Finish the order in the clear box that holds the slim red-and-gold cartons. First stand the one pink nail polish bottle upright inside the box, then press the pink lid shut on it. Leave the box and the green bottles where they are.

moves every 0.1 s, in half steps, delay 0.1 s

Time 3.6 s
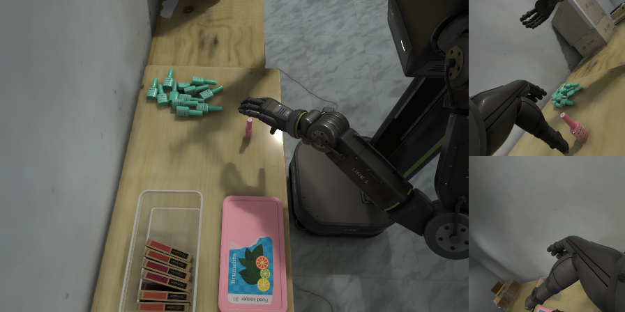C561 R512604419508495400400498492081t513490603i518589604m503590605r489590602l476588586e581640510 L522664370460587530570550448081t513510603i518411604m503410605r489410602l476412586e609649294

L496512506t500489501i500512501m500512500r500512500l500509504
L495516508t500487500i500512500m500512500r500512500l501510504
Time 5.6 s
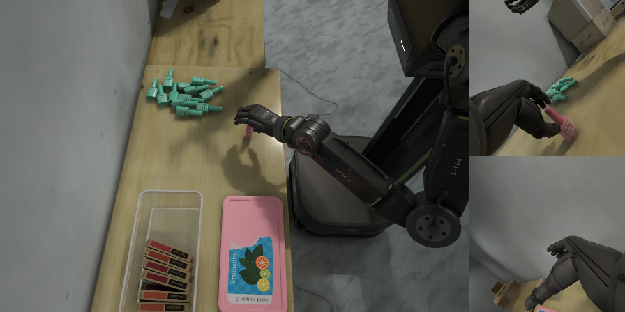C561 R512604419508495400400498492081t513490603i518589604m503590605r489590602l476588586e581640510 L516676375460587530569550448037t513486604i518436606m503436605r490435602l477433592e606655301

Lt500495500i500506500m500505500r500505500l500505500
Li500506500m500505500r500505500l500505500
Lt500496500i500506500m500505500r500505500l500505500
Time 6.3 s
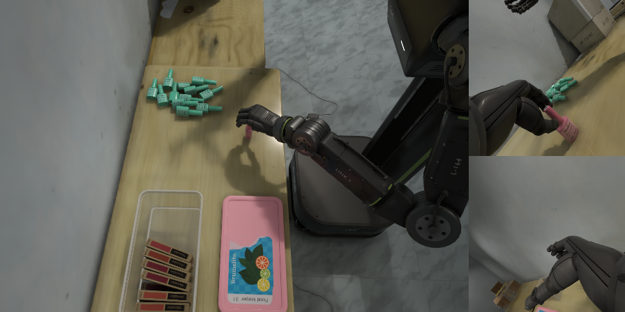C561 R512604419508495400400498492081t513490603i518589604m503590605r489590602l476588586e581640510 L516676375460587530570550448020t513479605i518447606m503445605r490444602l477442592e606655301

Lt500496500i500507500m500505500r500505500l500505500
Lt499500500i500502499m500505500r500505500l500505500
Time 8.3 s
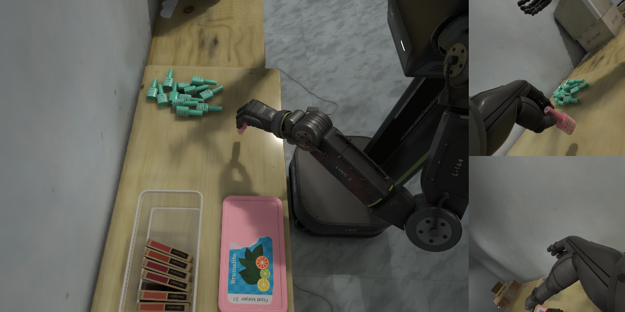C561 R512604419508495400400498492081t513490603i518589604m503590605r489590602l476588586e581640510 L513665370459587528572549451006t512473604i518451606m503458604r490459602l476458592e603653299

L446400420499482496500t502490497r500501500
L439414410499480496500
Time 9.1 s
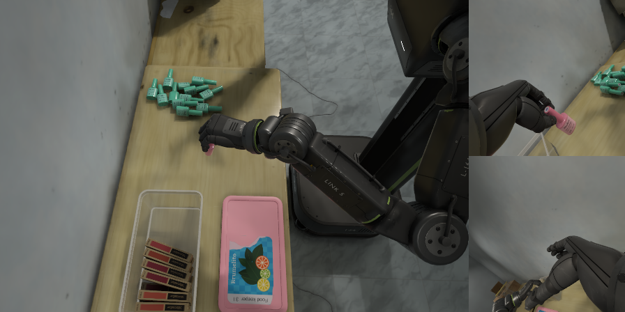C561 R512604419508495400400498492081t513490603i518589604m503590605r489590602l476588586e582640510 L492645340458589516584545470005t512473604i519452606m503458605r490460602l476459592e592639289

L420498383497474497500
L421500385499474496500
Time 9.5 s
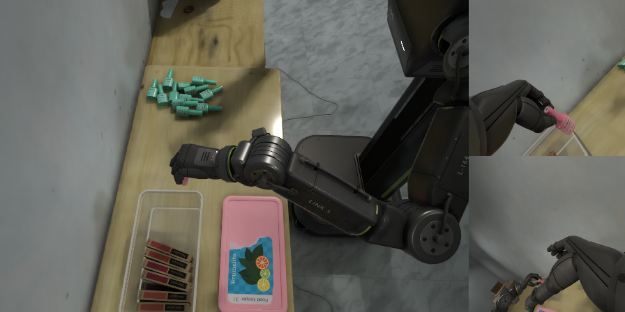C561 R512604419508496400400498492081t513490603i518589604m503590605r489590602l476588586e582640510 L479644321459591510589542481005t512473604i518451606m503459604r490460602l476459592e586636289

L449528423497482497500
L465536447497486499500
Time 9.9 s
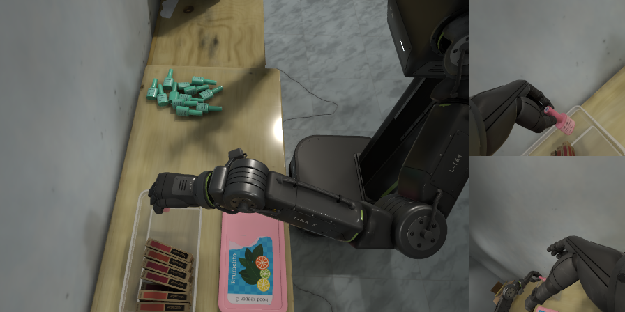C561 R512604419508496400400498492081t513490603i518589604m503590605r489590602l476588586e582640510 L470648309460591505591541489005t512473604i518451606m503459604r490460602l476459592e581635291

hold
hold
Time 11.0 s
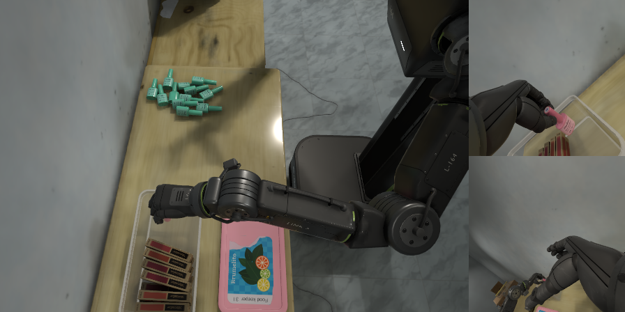C561 R512604419508496400400498492081t513490603i518589604m503590605r489590602l476588586e582640510 L469658308465593505593536490006t512473604i517452606m503459604r490460602l476459592e580637293

L502582499498500484500
L502564499498500488500m500499500
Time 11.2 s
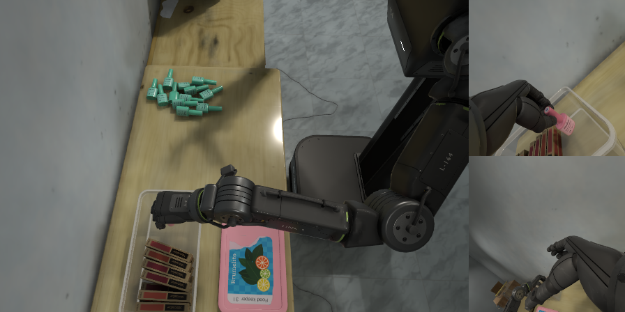C561 R512604419508496400400498492081t513490603i518589604m503590605r489590602l476588586e582640510 L469666308470595504595530490006t512473604i517452606m503459604r490460602l476459592e579638295

L503546501499500492500
L502532499
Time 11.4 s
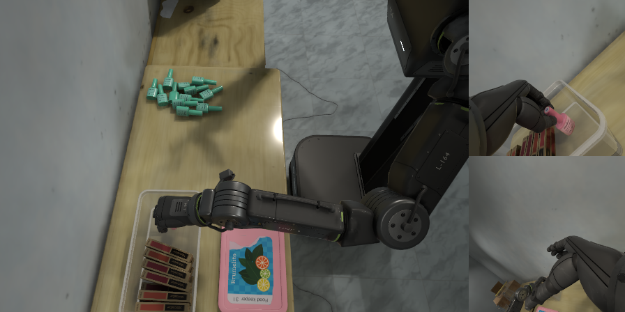C561 R512604419508496400400498492081t513490603i518589604m503590605r489590602l476588586e582640510 L469671307473596504596527490006t512473604i517452606m503458604r490460602l476459592e578639296

L503522501t502494499i500506498
L501512502t501500500i500501500m500501500
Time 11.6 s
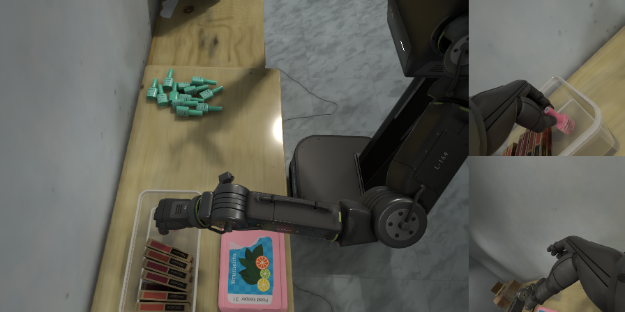C561 R512604419508496400400498492081t513490603i518589604m503590605r489590602l476588586e582640510 L470674307474597504596526490006t512473604i517452606m503458604r490460602l476459592e578640297

L501506502t500501500i500499500m500499500r500499500l500499500
Lt500501500i500498500m500498500r500498500l500498500
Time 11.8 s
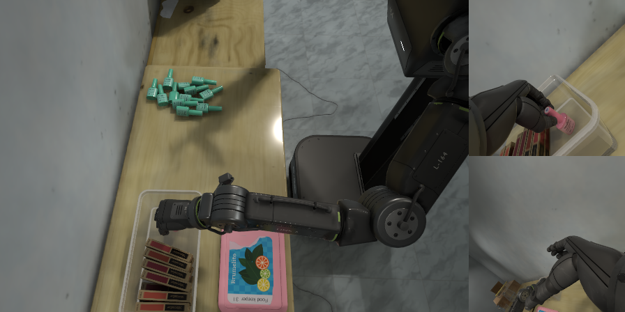C561 R512604419508496400400498492081t513490603i518589604m503590605r489590602l476588586e582640510 L469675308474597504596526490008t512474605i517451607m503458604r490460602l476459592e577640298

Lt500502500i500498500m500497500r500497500l500497500
Lt500503499i500497499m500497500r500496500l500496500
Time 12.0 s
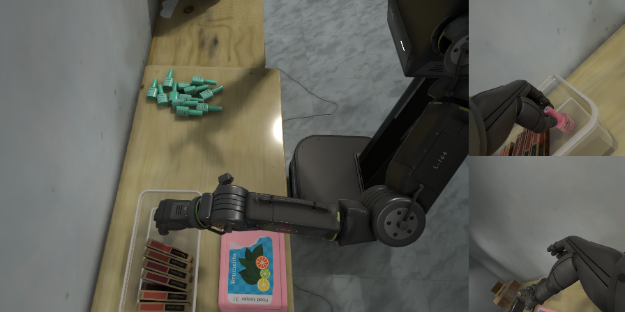C561 R512604419508495400400498492081t513490603i518589604m503590605r489590602l476588586e582640510 L469675308474597504596526490009t512475605i517449606m503457604r490459602l477457592e577641298

Lt500507500i500491499m500488501r500488500l500490500
Lt500511500i500487499m500484501r500479501l500481500
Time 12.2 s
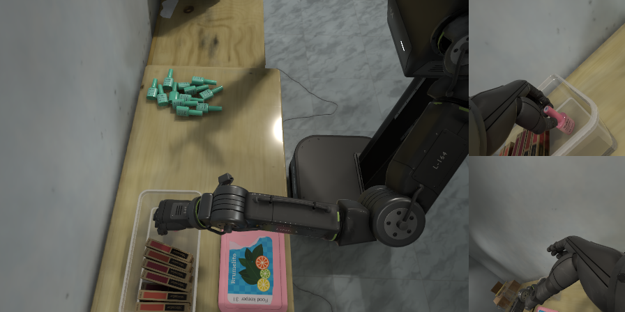C561 R512604419508495400400498492081t513490603i518589604m503590605r489590602l476588586e582640510 L469676308474597504596526490013t512477604i517448606m503455604r490457602l477455592e577641298

Lt501508500i500490500m500486501r500483500l500485500
Lt501503500m500491501r500489499l500491500
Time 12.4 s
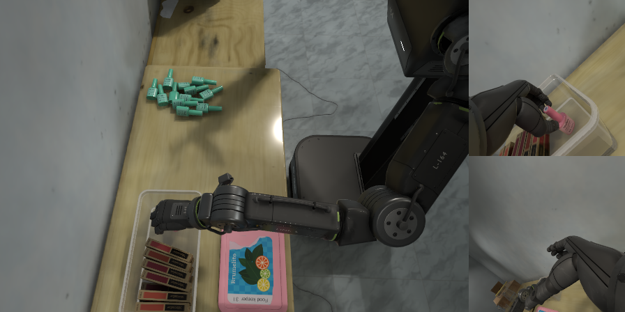C561 R512604419508495400400498492081t513490603i518589604m503590605r489590602l476588586e582640510 L469676308474597504596526490030t512483605i517439605m503444605r489443603l476443592e577641298

Lr500496499l500494500
hold
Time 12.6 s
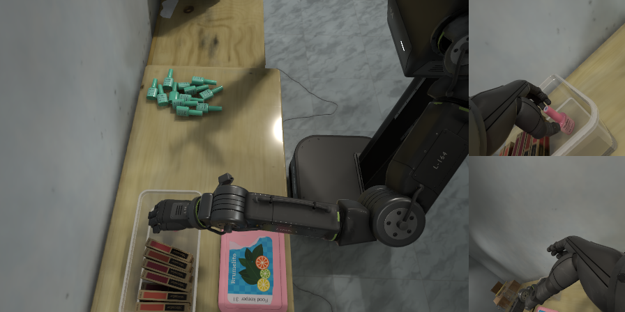C561 R512604419508495400400498492081t513490603i518589604m503590605r489590602l476588586e582640510 L469676308474597504596526490035t513485604i517437606m503439605r489437602l476438592e577641298

L503480501m500499500
L503456501
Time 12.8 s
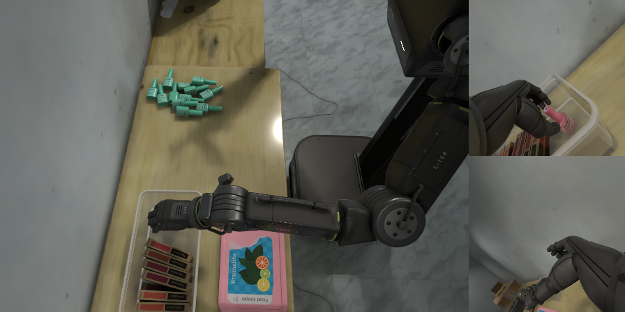C561 R512604419508495400400498492081t513490603i518589604m503590605r489590602l476588586e582640510 L469676308474597504596526490035t513485605i517437606m503438605r489437602l476435592e577641298

L506422500500498500500
L513398499499496503500m500499500
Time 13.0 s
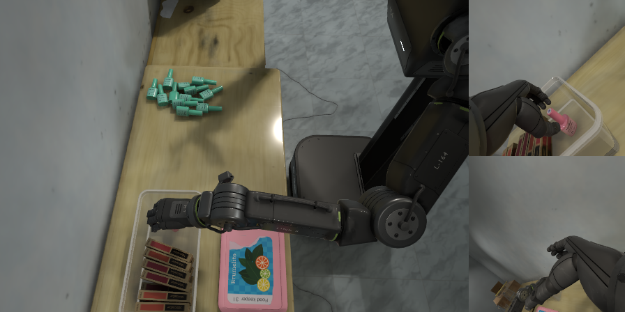C561 R512604419508495400400498492081t513490603i518589604m503590605r489590602l476588586e582640510 L469672307474597504596526490035t513485605i517437606m503437605r489437602l476434592e577640297

L542398492500494504500t500506500i500494500m500494500r500494500l501495500
L580416484499490509500t500512500i500489500m500488500r500488500l501489499
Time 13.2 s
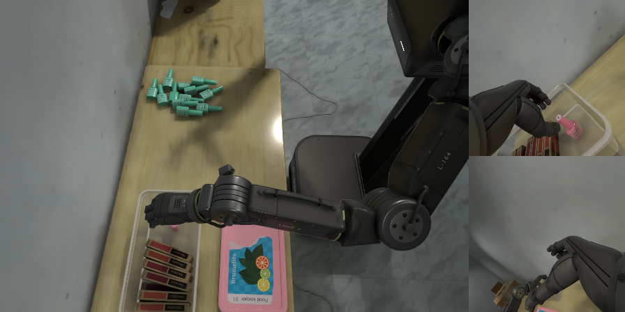C561 R512604419508495400400498492081t513490603i518589604m503590605r489590602l476588586e582640510 L470664307474596503596526491036t513485605i517436606m503437605r489436602l476434592e577638296

L616454479500488511500t500512500i500488500m500488500r500488500l500489499
L639488476500488511500e640474435
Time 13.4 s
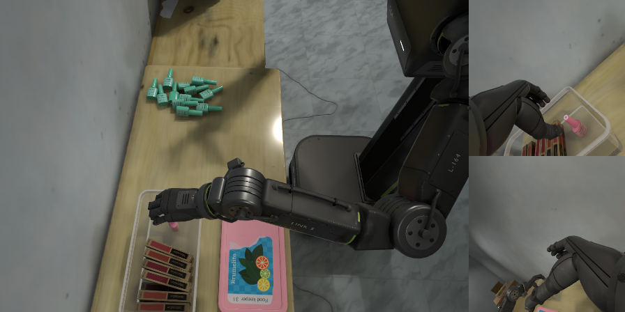C561 R511604419509495400400498492081t513490603i518589604m503590605r489590602l476588586e582640510 L476658306471596502596529494051t513492605i517429606m503429606r489428602l477426592e582636292

L648512479499488509500e653474445
L651522480499490509500e657484467
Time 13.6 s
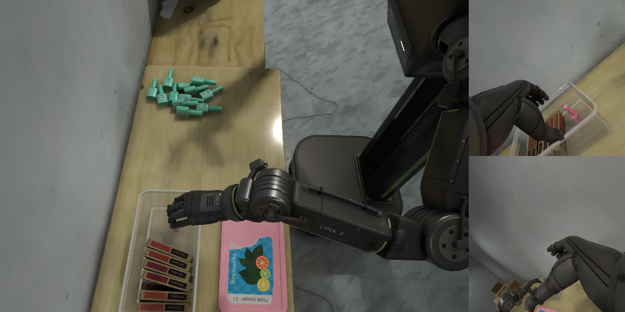C561 R512604419509495400400498492081t513490603i518589604m503590605r489590602l476588586e582640510 L487657304468595501595532497060t513497605i517424606m503424606r489424602l477423591e592634286

L652526482499490509500
L653528480501490508500
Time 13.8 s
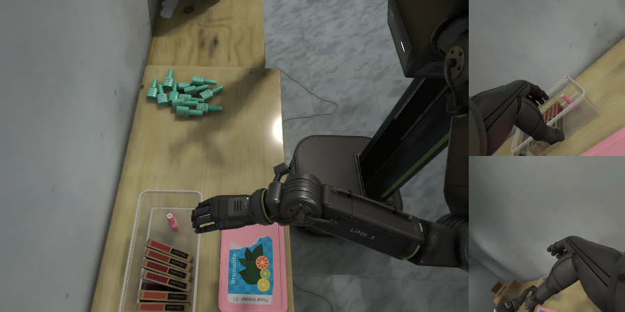C561 R512604419509496400400498492081t513490603i518589604m503590605r489590602l476588586e581640510 L499659302465594500594535500061t513497605i517424606m503424605r489423602l477423591e605632283

L653532475499488509500
L652538471499484509500
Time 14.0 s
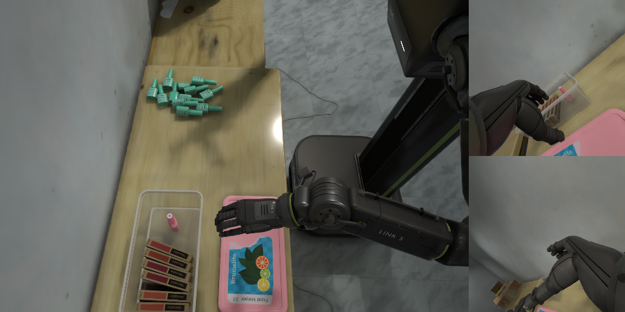C561 R512604419508495400400498492081t513490603i518589604m503590605r489590602l476588586e581640510 L510661301463593500593537503062t513498605i517423606m503424605r489423602l477423591e618634283

L637554473497484510500
L617572476
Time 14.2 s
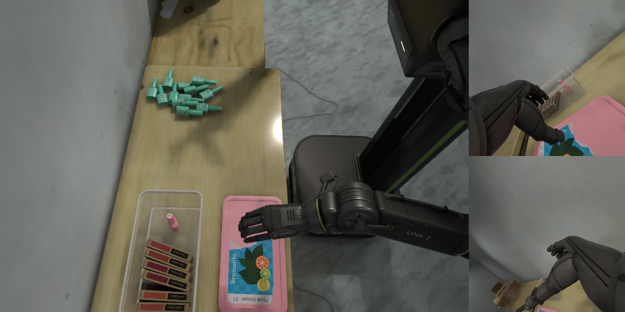C561 R512604419509495400400498492081t513490603i518589604m503590605r489590602l476588586e581640510 L522664299460592498591540506062t513498605i517423606m503424605r489423602l477423591e631637288

L587592481498490505500
L560608488
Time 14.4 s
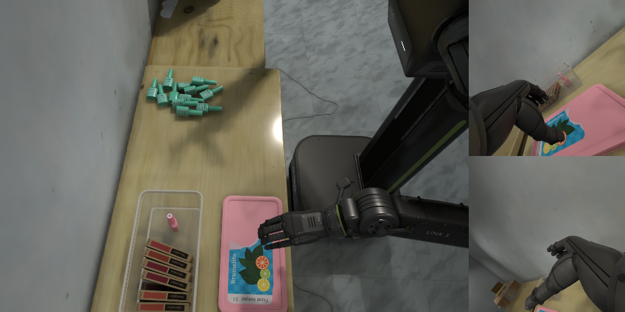C561 R512604419509495400400498492081t513490603i518589604m503590605r489590602l476588586e581640510 L530669297458591496590542509062t513498605i517423606m503424605r489423602l477423591e642639294

L534604493499494503500
L519592499
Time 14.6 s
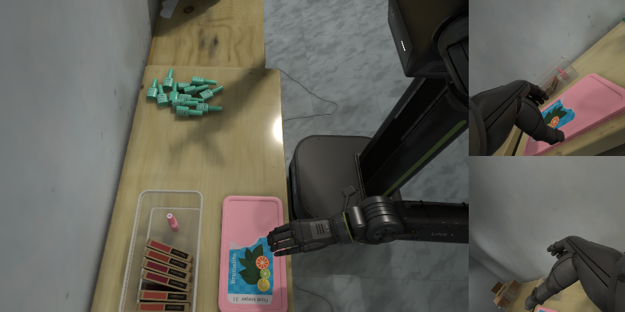C561 R512604419509495400400498492081t513490603i518589604m503590605r489590602l476588586e581640509 L535678296457590495590543511062t513498605i517423606m503424605r489423602l477423591e648641299

L509564501
hold
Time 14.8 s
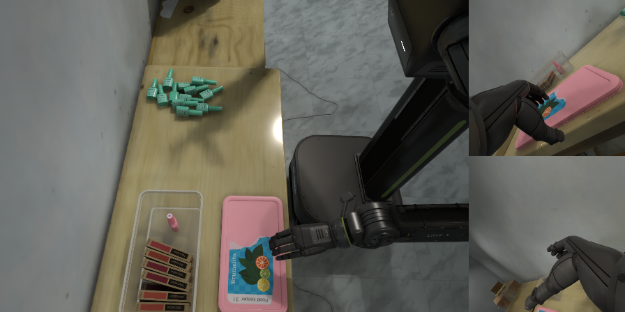C561 R512604419508496400400498492081t513490603i518589604m503590605r489590602l476588586e581640509 L536685296457590494589544511062t513498605i517423606m503424605r489423602l477423591e649644302

hold
hold
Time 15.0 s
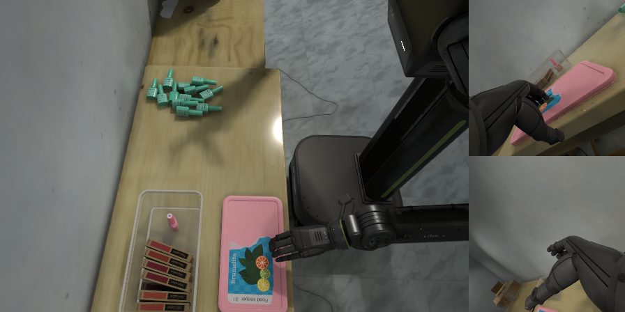C561 R512604419508496400400498492081t513490603i518589604m503590605r489590602l476588586e581640510 L536688296457590494589544511062t513498605i517423606m503424605r489423602l477423591e649645304

hold
L502510499
L503522501
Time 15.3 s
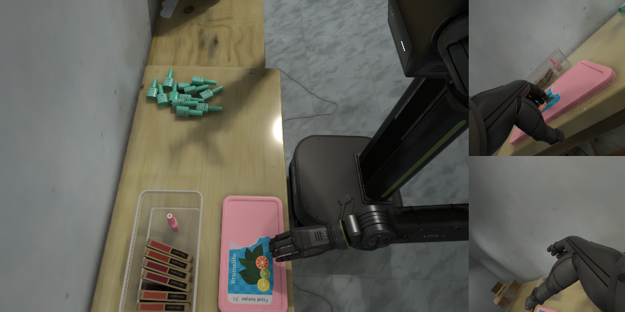C561 R512604419508495400400498492081t513490603i518589604m503590605r489590602l476588586e581640510 L536688296457590494589543511062t513498605i517423606m503424605r489423602l477423591e649646304

L503528501
L504528500
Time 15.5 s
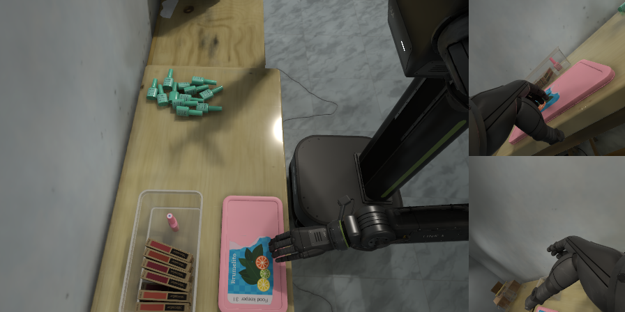C561 R512604419508495400400498492081t513490603i518589604m503590605r489590602l476588586e581640510 L536689296457590494589544511062t513498605i517423606m503424605r489423602l477423591e649646304

L519518499
L538510498
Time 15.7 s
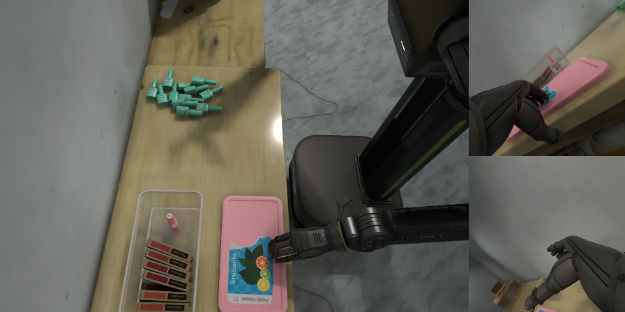C561 R512604419508495400400498492081t513490603i518589604m503590605r489590602l476588586e581640510 L536692296457590494589544511062t513498605i517423606m503424605r489423602l477423591e649647305

L555506498
L563504497i500502500
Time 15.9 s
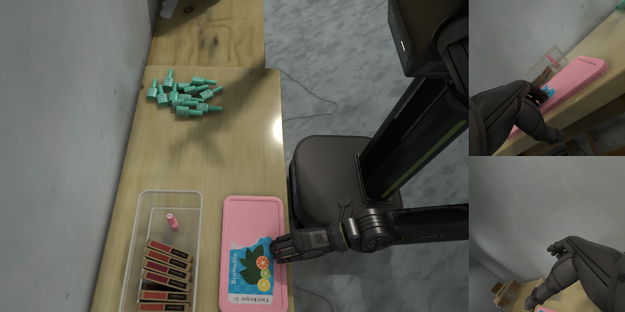C561 R512604419508495400400498492081t513490603i518589604m503590605r489590602l476588586e581640510 L538693296456590494589544511064t513498605i517422606m503421605r489423602l477423591e650646305

L561502498m501504500
L555500498m501505500
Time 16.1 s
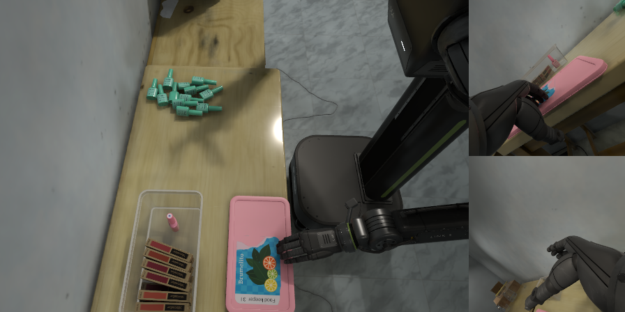C561 R512604419508495400400498492081t513490603i518589604m503590605r489590602l476588586e581640510 L543693295456590494589544511064t513498605i517422605m503420605r489423602l477423591e654644306

L538500498i501503500m501506500
Lm500505500
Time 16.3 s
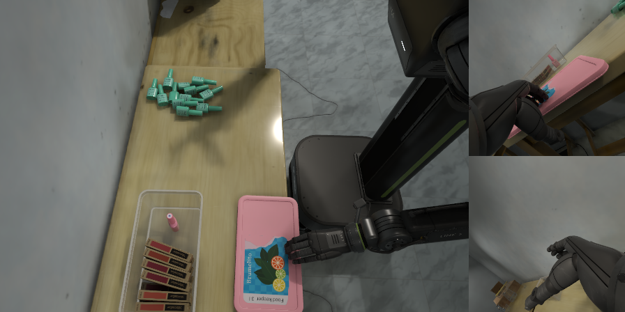C561 R512604419508495400400498492081t513490603i518589604m503590605r489590602l476588586e581640510 L547693295456590494589544511063t513498605i517422605m504421605r489423602l477423591e657641307

Li500502500m500505500
hold
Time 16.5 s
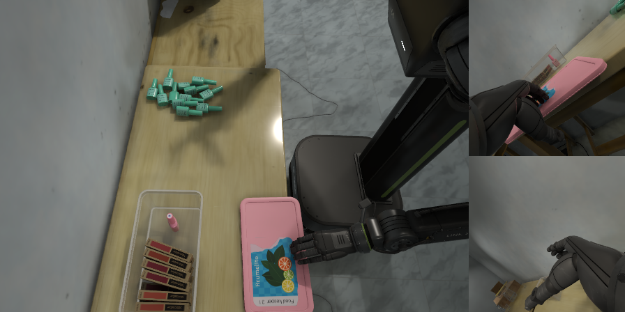C561 R512604419508495400400498492081t513490603i518589604m503590605r489590602l476588586e581640510 L549693295456590494589544511062t513498605i518424605m504423605r489423602l477423591e659639307

hold
L503500501498498507500
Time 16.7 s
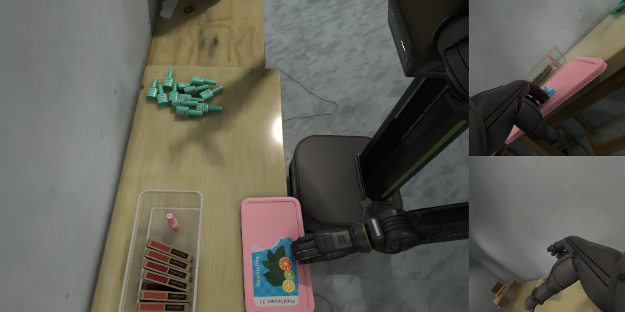C561 R512604419508495400400498492081t513490603i518589604m503590605r489590602l476588586e581640510 L550693295456590494589544511062t513498605i518424605m504423605r489423602l477423591e659639307

L502498499495498515500t500498500i500504500r500503500l500503501
L499496498490496525500t500492500i500509500m500509500r500509500l500508501
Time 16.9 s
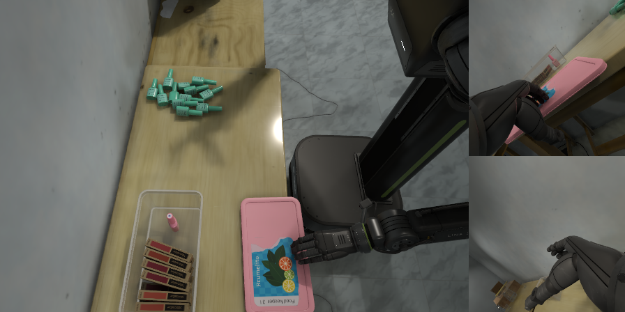C561 R512604419508495400400498492081t513490603i518589604m503590605r489590602l476588586e581640510 L550692295456589494589545511062t513498605i518424605m504423605r489423602l477423591e659639307

L495494498488496535500t500488500i500512500m500512500r500512500l500512500
L496494500484496541500t500489500i500512500m500512500r500512500
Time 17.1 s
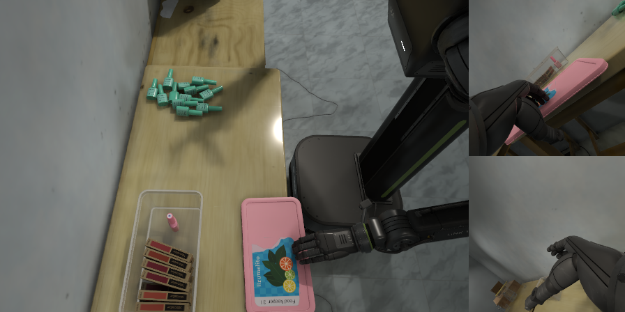C561 R512604419508495400400498492081t513490603i518589604m503590605r489590602l476588586e581640510 L549692295451587492586550511055t513495605i518428605m504428605r489427602l477427592e660641310

L496496501483496545500t500489500i500512500m500512500r500512500l500505498
L498498501483494545500t500490500i500512500m500512500r500512500l500506499
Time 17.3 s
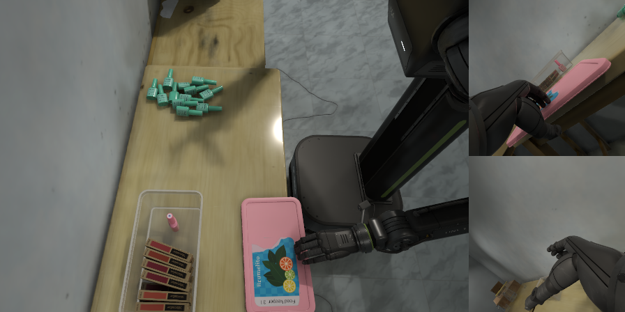C561 R512604419508495400400498492081t513490603i518589604m503590605r489590602l476588586e581640510 L548692295442581488580559510039t513487605i518436605m504436605r489435602l477436592e661644314

L497500499483494545500t500490500i500505500m500505500r500505500l500505500
L496502500483494545500t500496500i500504500m500505500r500505500l500505500
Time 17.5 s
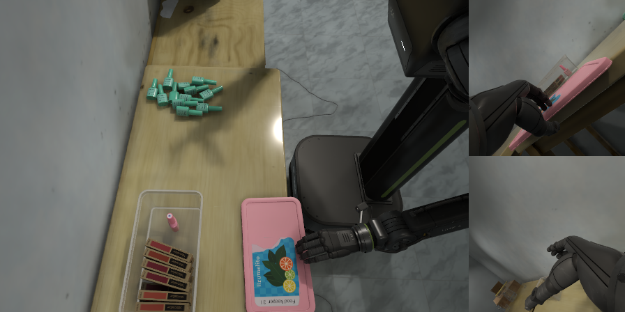C561 R512604419508495400400498492081t513490603i518589604m503590605r489590602l476588586e581640510 L548691295433572484572569508026t513481605i518443606m504443605r489443602l477438592e661648319

L496502500483494545500t500496500i500502500l500505500
L494502500483494545500t500497499i500503500m500502500
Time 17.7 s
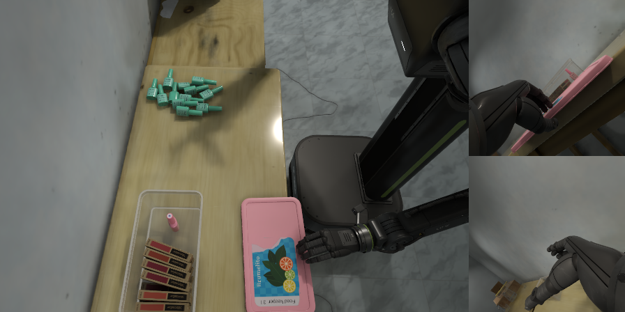C561 R512604419508495400400498492081t513490603i518589604m503590605r489590602l476588586e581640510 L547691294425563479563577506019t513477605i518446605m504445605r489445602l477441592e659651323

L493502498483494545500t501487496i499508498m500504499
L493504498483496545500t500498500i500501500m499500500
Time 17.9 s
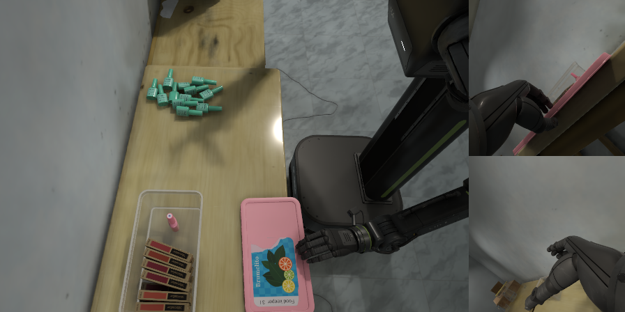C561 R512604419508496400400498492081t513490603i518589604m503590605r489590602l476588586e581640510 L547691294418552475553585503016t513476605i518448606m504447605r489447602l477444592e657655327

L493504498482496543500i500498500
L494502500484496541500m500499500
